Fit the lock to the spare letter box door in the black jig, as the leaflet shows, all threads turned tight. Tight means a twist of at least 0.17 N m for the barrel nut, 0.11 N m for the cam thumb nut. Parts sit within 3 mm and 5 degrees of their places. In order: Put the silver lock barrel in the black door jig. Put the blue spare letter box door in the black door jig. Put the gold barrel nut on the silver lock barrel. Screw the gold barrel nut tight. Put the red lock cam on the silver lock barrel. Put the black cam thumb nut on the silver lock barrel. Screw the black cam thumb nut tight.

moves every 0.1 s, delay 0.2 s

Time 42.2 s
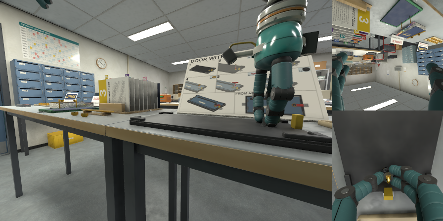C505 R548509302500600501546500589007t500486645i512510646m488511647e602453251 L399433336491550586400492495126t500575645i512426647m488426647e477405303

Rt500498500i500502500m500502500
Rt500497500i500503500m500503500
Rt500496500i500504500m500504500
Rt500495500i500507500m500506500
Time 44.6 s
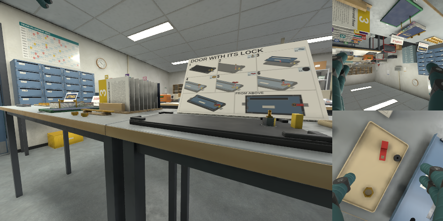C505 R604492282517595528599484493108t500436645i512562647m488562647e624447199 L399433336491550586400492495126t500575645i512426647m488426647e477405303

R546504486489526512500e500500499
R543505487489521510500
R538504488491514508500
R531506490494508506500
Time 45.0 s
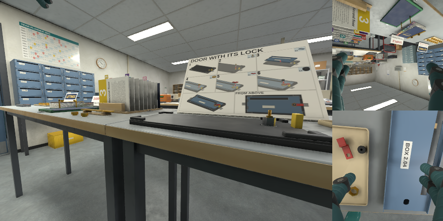C505 R623493275506600507590498456108t500436645i512562647m488562647e625448198 L399433336491550586400492495126t500575645i512426647m488426647e477405303

R522508493497504503500
R513509496
R506506498
hold
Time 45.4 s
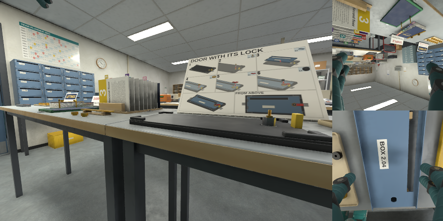C505 R633496272500600501586501449108t500436645i512562647m488562647e625449199 L399433336491550586400492495126t500575645i512426647m488426647e477405303

hold
hold
R498506502500500501500
R497514503501500503500
R497519503502499504500
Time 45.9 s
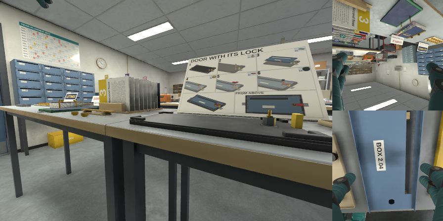C505 R634497272500600501586500450108t500436645i512562647m488562647e625450198 L399433336491550586400492495126t500575645i512426647m488426647e477405303

R497520502503499505500
R498518502
R499516501501500502500
R499513500
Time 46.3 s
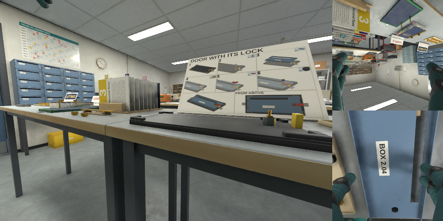C505 R632504273494600503587506450108t500436645i512562647m488562647e626453198 L399433336491550586400492495126t500575645i512426647m488426647e477405303

R500509500
R500505500
hold
Ri500501499
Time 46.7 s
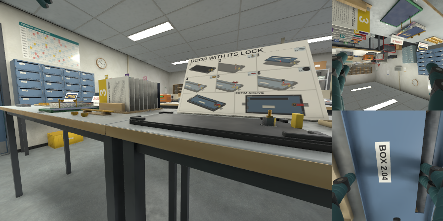C505 R632510273493600504586508450108t500436645i512562647m488562647e627455197 L399433336491550586400492495126t500575645i512426647m488426647e477405303

Rt500504500i500498499m500497500
Rt500505500i500496500m500496500
Rt500505500i500495500m500495500
Rt500499500i500495500m500495500
Rt500501501i500498500m500498500
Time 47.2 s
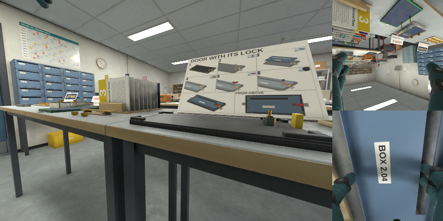C505 R632510273493600504586508450103t500439645i512560646m488560647e627455197 L399433336491550586400492495126t500575645i512426647m488426647e477405303

Rt500509502i500494501m500494501
Rt500518502i500490502m500490502
R500500500t500520501i500487501m500487501
Rt500519501i500486501m500485501
Ri500485501
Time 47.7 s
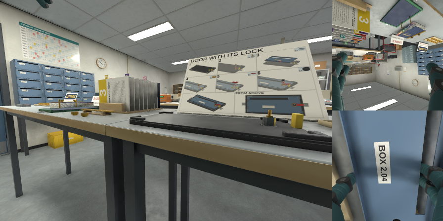C505 R632511273492600504586509450099t500441646i512558647m488558647e627455197 L399433336491550586400492495126t500575645i512426647m488426647e477405303

hold
R500500500500500499500
hold
R500498500
R500493500
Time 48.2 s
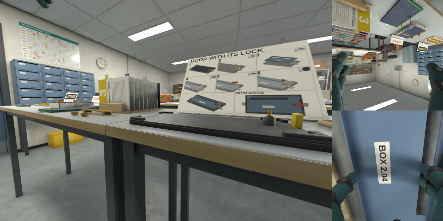C505 R632511273493600504586509450099t500441646i512557647m488557647e627455197 L399433336491550586400492495126t500575645i512426647m488426647e477405303

R499485500
R496477501
R492472501500499500500e497488502
R481474501500495499500
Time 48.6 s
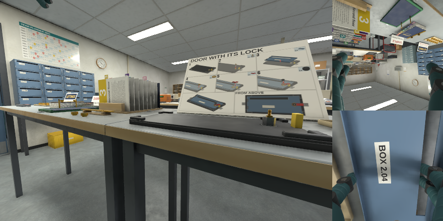C505 R632508273493600504586508450099t500441646i512557647m488557647e626455197 L399433336491550586400492495126t500575645i512426647m488426647e477405303

R470480502500491499500
R461487504500485499500
R458493504500480499500
R459496504499477499500
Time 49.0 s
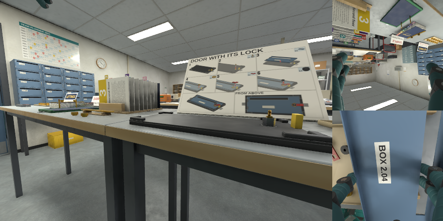C505 R624499274493600504590508457099t500441646i512557647m488557647e625451198 L399433336491550586400492494126t500575645i512426647m488426647e477405303

R460497503499475499500
R461498503500475499500e497496514
R461498503500475499500e496495516
R461498503499475500500e496497518
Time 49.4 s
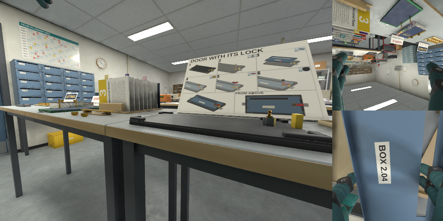C505 R606497275494600501599506489099t500441646i512557647m488557647e625450203 L399433336491550586400492494126t500575645i512426647m488426647e477405303

R461498504499475500500e495497521
R461499504500475500500
R461499503500475500500
R461499503499475500500
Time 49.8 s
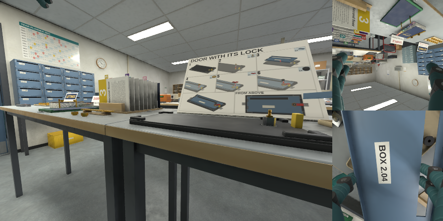C505 R589497277495600498596506527099t500441646i512557647m488557647e623448211 L399433336491550586400492494126t500575645i512426647m488426647e477405303

R461499503499475501500
R462500503500476501500
R463500503500477501500
R463499503500480501500e485498527
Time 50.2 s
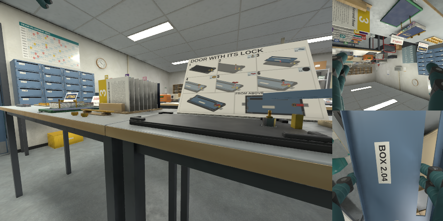C505 R572498278496600495579507561099t500441646i512557647m488557647e619449222 L399433336491550586400492494126t500575645i512426647m488426647e477405303

R463499503500483501500e483495526
R467500503500488501500
R472500502500493500500
R478499502500497500500
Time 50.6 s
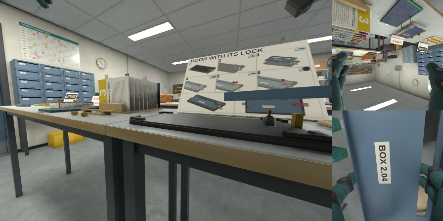C505 R556498280496600493556508583099t500441646i512557647m488557647e613448234 L399433336491550586400492494126t500575645i512426647m488426647e477405303

R483499502
R491499501
hold
hold
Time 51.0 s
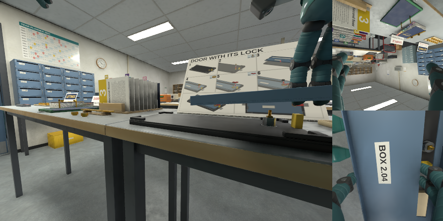C505 R545499281496600492550508586099t500441646i512557647m488557647e607447242 L399433336491550586400492494126t500575645i512426647m488426647e477405303

R496497506
R490498512501499500500
R486498517
R485498520501500500500
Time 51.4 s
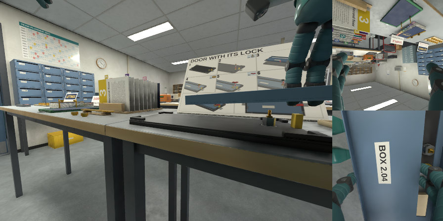C505 R545499282496600493550508586099t500441646i512557647m488557647e607447243 L399433335491550586400492495126t500575645i512426647m488426647e477405303

R483498524502500500500
R480498526503500499500
R477498529503500499500
R475498532504500499500e470497521
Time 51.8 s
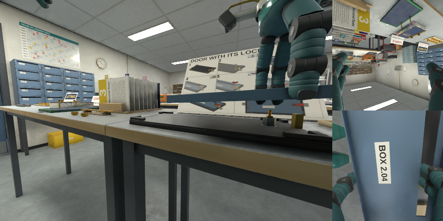C505 R538499291496600494549507587099t500441646i512557647m488557647e600448250 L399433336491550586400492494126t500575645i512426647m488426647e477405303

R476498532e470495518
R478498529503500500500
R481500525504500500500
R484505520
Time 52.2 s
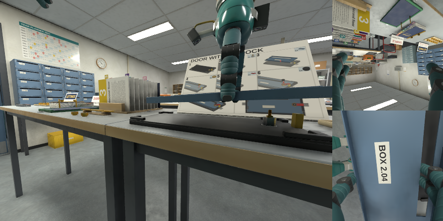C505 R528499304498600497549504587099t500441646i512557647m488557647e587447260 L399433336491550586400492494126t500575645i512426647m488426647e477405303

R490510512502500500500
R497514504
R500513500
R500509500501500500500
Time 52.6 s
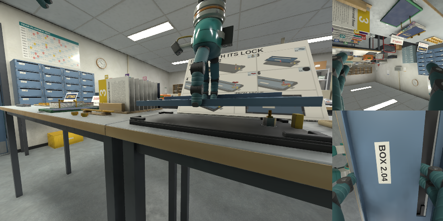C505 R521503314498600501549501587099t500441646i512557647m488557647e579450265 L399433336491550586400492494126t500575645i512426647m488426647e477405303

R500504500
hold
hold
hold
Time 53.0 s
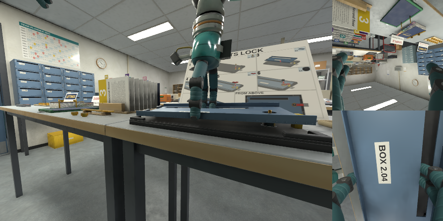C505 R521507314498600501549500587099t500441646i512557647m488557647e579451265 L399433336491550586400492495126t500575645i512426647m488426647e477405303

R501499500500501500500
R502501500501502500500
R502502500
R501501500
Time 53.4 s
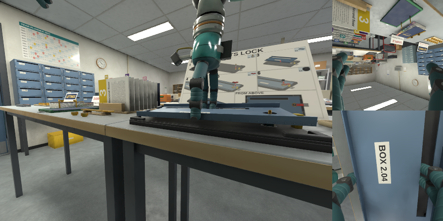C505 R521507314498600501550500587099t500441646i512557647m488557647e579452265 L399433336491550586400492495126t500575645i512426647m488426647e477405303

R500500500
R499500500
R498500500
R498499501
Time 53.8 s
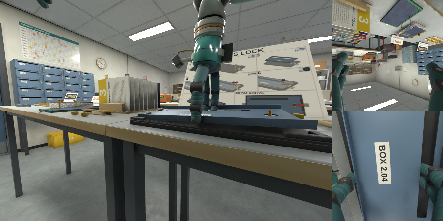C505 R522509314498600502551499586099t500441646i512557647m488557647e580452265 L399433336491550586400492495126t500575645i512426647m488426647e477405303

hold
R501498499
R502498499
R502498499
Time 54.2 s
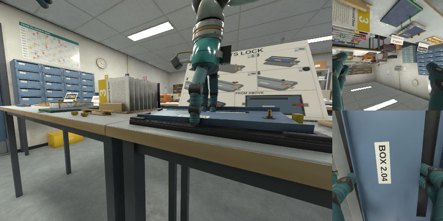C505 R521509314498600502551499586099t500441646i512557647m488557647e579453265 L399433336491550586400492495126t500575645i512426647m488426647e477405303

R501498500
R500499501
hold
hold
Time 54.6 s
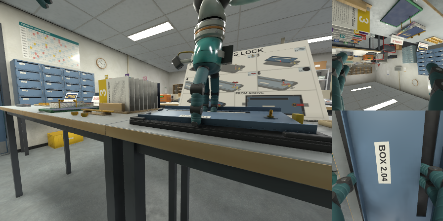C505 R522509314498600502551499586099t500441646i512557647m488557647e580453265 L399433336491550586400492495126t500575645i512426647m488426647e477405303

R500498500500499500500
hold
hold
R499498499
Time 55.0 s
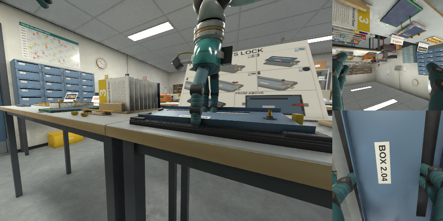C505 R522509314498600502550500586099t500441646i512557647m488557647e580453265 L399433336491550586400492495126t500575645i512426647m488426647e477405303

R499498498500498500500
R499498498
R499499498500498500500
hold
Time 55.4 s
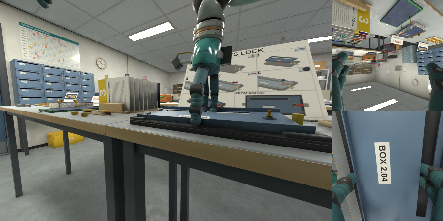C505 R521510314497600501549500587099t500441646i512557647m488557647e580453265 L399433336491550586400492495126t500575645i512426647m488426647e477405303

R500500499t500513501i500489501m500489501
Rt500504501i500496501m500496501
R499500499t500499500i500501500m500501500
R500500499t500498500i500502500m500502500
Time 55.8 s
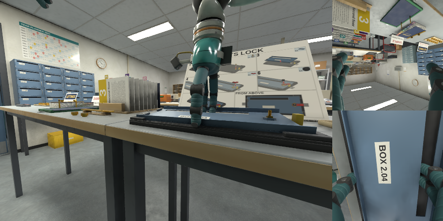C505 R521510313498600502548500588099t500441646i512557647m488557647e580453265 L399433336491550586400492495126t500575645i512426647m488426647e477405303

Rt500497500i500503500m500503500
Rt500496500m500503500
hold
Rt500499500
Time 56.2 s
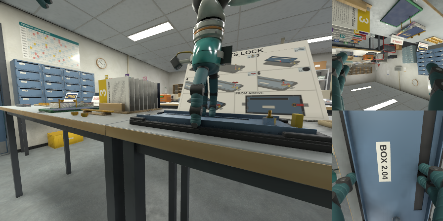C505 R521510313498600502548500588103t500438646i512559647m488559647e580453265 L399433336491550586400492495126t500575645i512426647m488426647e477405303

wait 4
Rt500506500i500496500m500496500
hold
R500500501m500496500
Rt500501500i500496500m500496500
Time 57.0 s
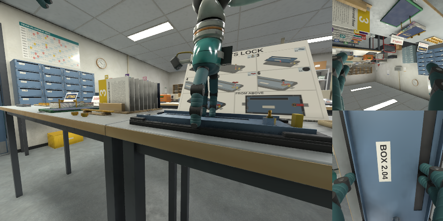C505 R521510313497600501548500588104t500438646i512560647m488560647e580453265 L399433336491550586400492495126t500575645i512426647m488426647e477405303

Rt500503500i500498500
Rt500509501i500494501m500493501
R501500500t500514501i500492501m500491501
hold
R502501500t500514500i500491500m500490500
hold
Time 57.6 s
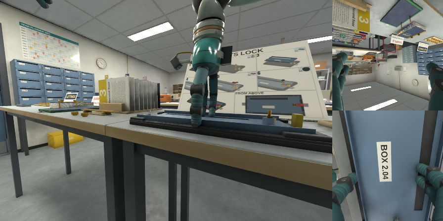C505 R521510313498600502548500588094t500443646i512554647m488554647e580453265 L399433336491550586400492495126t500575645i512426647m488426647e477405303

R503501501t500511500i500493500m500493500
Rt500508500i500496500m500496500
Rt500505500i500498499m500498500
R501501500t500504500i500499499m500499500
R501501499t500503501i500500499m500501500
R501500498t500502500i500501500
R501500499m500501500
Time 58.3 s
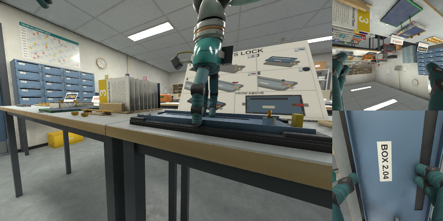C505 R521510313498600502548499588092t500443645i512553647m488552647e580453265 L399433336491550586400492495126t500575645i512426647m488426647e477405303

R500501501t500501500
R500501502i500501500
Rt500501500m500501500
Rt500499500i500503500m500503500
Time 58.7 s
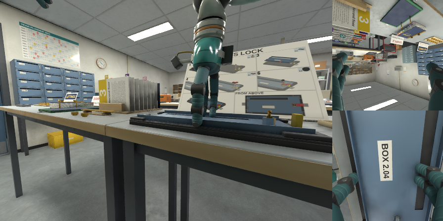C505 R521510313498600502548500588093t500443645i512553647m488553647e580453265 L399433335491550586400492495126t500575645i512426647m488426647e477405303

Rt500496500i500506500m500507500
Rt500495500i500508500m500509500
Rt500495500m500509500
Rt500497500i500504500m500505500
Rm500502500
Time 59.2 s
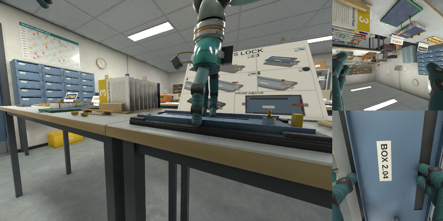C505 R521510313498600502548500588102t500439645i512558647m488558647e580453265 L399433336491550586400492495126t500575645i512426647m488426647e477405303

hold
hold
hold
hold
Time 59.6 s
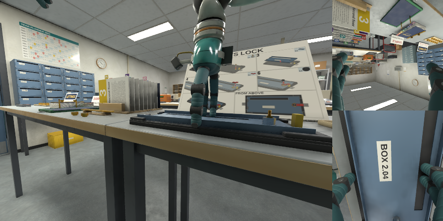C505 R521510313497600501548500588109t500436645i512562647m488563647e580453265 L399433336491550586400492495126t500575645i512426647m488426647e477405303

hold
Rt500507500i500495500m500496500
R500500501
Rm500496500
R500500501t500499500i500496500m500495500
Ri500499500m500499500
Rt500504502i500496501m500496501
R501500500t500511502i500493501m500493501
R502500499t500514501i500490501m500490501
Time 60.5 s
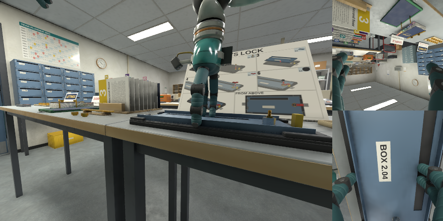C505 R521510314497600501548500588100t500439645i512557647m488558647e580453265 L399433336491550586400492495126t500575645i512426647m488426647e477405303

R503501500t500513501
R504501501t500515500i500491500m500491500
R504501502t500513500m500494500
Rt500510500i500494500m500497500
Rt500508500i500497500m500501500
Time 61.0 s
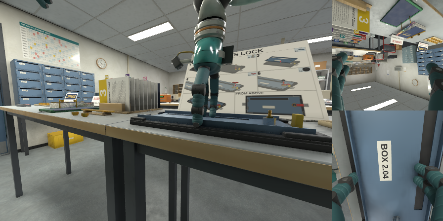C505 R522509313497600502548500588091t500443646i512552647m488551647e581453265 L399433336491550586400492495126t500575645i512426647m488426647e477405303

R502501500t500506501i500499500m500502500
R502501498t500505501m500503500e502497498
R501501498t500503501i500500499m500503500
R501501500t500502500m500503500
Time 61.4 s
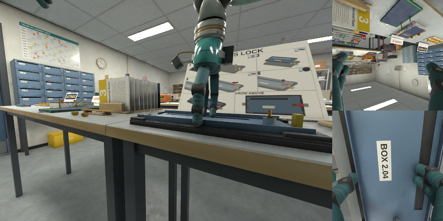C505 R522510313497600502548500588092t500443646i512552647m488552647e581453265 L399433336491550586400492495126t500575645i512426647m488426647e477405303

R501501502t500501500i500500499
R501501502i500501500
Rt500501500
Rt500499500i500503501m500503500
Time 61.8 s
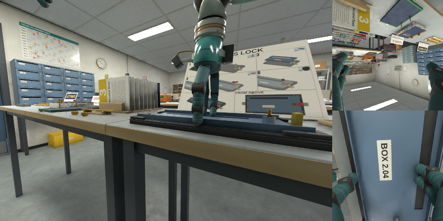C505 R522509313498600502548500588094t500442646i512552646m488553647e580452265 L399433336491550586400492495126t500575645i512426647m488426647e477405303

R500501501t500497500i500506501m500507500
Rt500495500i500508500m500509500
Ri500507500
Rm500505500
R500500500m500503499
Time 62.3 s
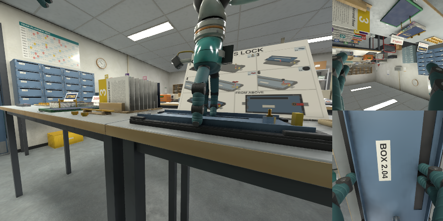C505 R522509313498600502548500588104t500438646i512559647m488560647e580452265 L399433336491550586400492495126t500575645i512426647m488426647e477405303

hold
Rm500500499
Rm500499500
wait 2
Rt500505500i500496500m500494500
hold
R500500501
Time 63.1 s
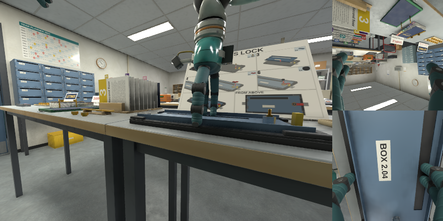C505 R522509313497600501548500588109t500436646i512562647m488563646e580452265 L399433336491550586400492495126t500575645i512426647m488426647e477405303

Rt500503500i500496500m500496500
Rt500498500i500501500m500499500
Rt500502501i500498500m500496501
Rt500508502i500495501m500493501
Rt500516501i500488501m500488501
Rm500488501
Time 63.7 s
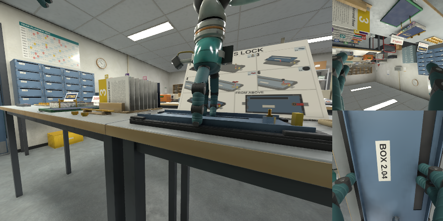C505 R522509314497600501548500588100t500439646i512558647m488556647e580452265 L399433336491550586400492495126t500575645i512426647m488426647e477405303

Rt500515500i500491500m500489500
Rt500513500i500494500m500491500
Rt500510500i500496500m500493500
R502501501t500507501i500499500m500495500
R503501500t500505501i500501500m500497500
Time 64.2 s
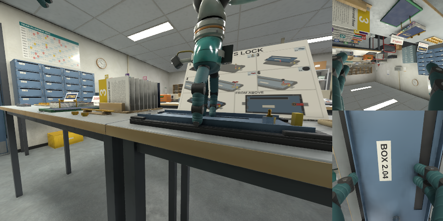C505 R522509314498600502548500588091t500442646i512551648m488551647e580452265 L399433336491550586400492495126t500575645i512426647m488426647e477405303

R504501500t500504500i500502499m500498500
R504501500t500503500i500503499m500499500
R505501501t500503500
R504501502m500501500
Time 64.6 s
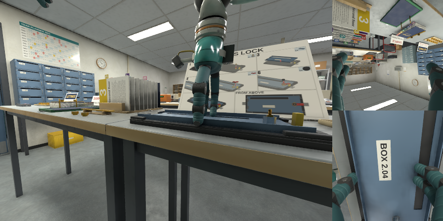C505 R522509313497600502548500588093t500441646i512552647m488551647e581452265 L399433336491550586400492495126t500575645i512426647m488426647e477405303

Rt500503500m500501500
R501501500i500501500
R500501498t500503501
R500501497
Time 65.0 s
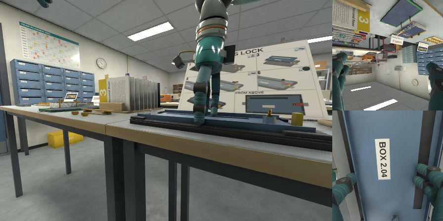C505 R523509313497600502548500588095t500440645i512554647m488550647e581452265 L399433336491550586400492495126t500575645i512426647m488426647e477405303

hold
R500501501
R500500502
R500500502t500501500
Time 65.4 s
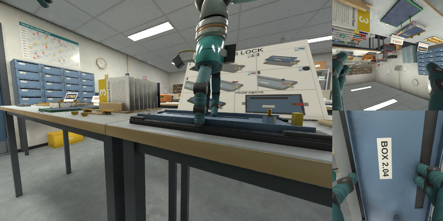C505 R522509313498600502548500588094t500442646i512554647m488552646e581452265 L399433336491550586400492495126t500575645i512426647m488426647e477405303

R499501502t500501500i500501500m500501500
Rt500499500i500504500m500505500
Rt500497500i500507500m500510500
Rt500496500i500507500m500511500
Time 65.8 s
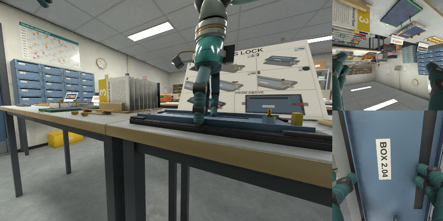C505 R522509313498600502548500588096t500440645i512555647m488552646e581452265 L399433336491550586400492495126t500575645i512426647m488426647e477405303

Rt500496500m500509500
Rt500498500m500504500
hold
hold
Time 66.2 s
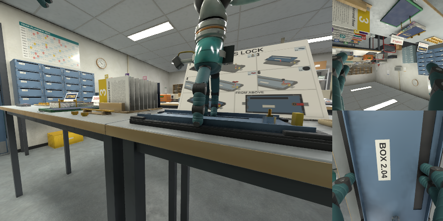C505 R522509313498600501548500588108t500436646i512562647m488562647e581452265 L399433336491550586400492495126t500575645i512426647m488426647e477405303

Rm500499500
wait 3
R500495500
R500489500
R500485500500500499500
R500485500499500498500
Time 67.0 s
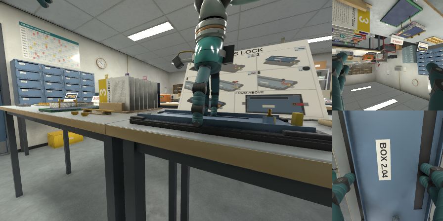C505 R522509313497600501548500588109t500436645i512562647m488562647e580452265 L399433336491550586400492495126t500575645i512426647m488426647e477405303

R499484499
R499484500499500499500
R500485500
R500488500
